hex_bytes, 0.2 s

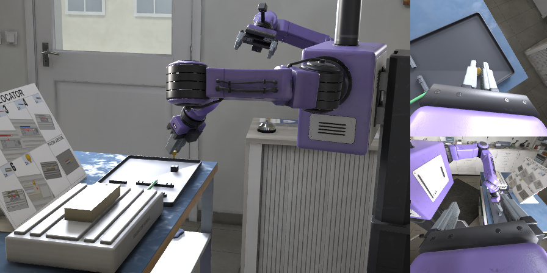R 153 145 1791, -26 32 -91, -96 -22 20, 94. L -84 427 1641, -41 78 47, 76 0 65, 14. Camera 1364, 1 23 97, 100 -2 0

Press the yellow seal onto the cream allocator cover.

800800800800800800000883700673864819779FFE
